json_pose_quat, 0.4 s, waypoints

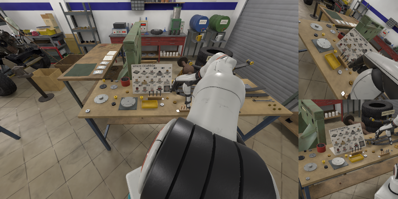R 372 -261 285, 0 0 -100, 100 0 0, 136, tips 21 -16 175, 30 148 177, 6 149 178, -18 150 173, -40 147 146. Base. Camera 13 119 720, 66 -31 -68, -42 -91 0
{"arm": {"position": [0.372, -0.261, 0.285], "rotation": [0.000, 0.707, 0.707, 0.002], "gripper": 0.136, "thumb": [0.021, -0.016, 0.175], "index": [0.030, 0.148, 0.177], "middle": [0.006, 0.149, 0.178], "ring": [-0.018, 0.150, 0.173], "little": [-0.040, 0.147, 0.146]}, "base": [0.000, 0.000, 0.000]}

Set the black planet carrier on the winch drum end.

{"arm": {"position": [0.373, -0.261, 0.285], "rotation": [0.000, 0.707, 0.707, 0.000]}, "base": [0.059, 0.042, 0.000]}
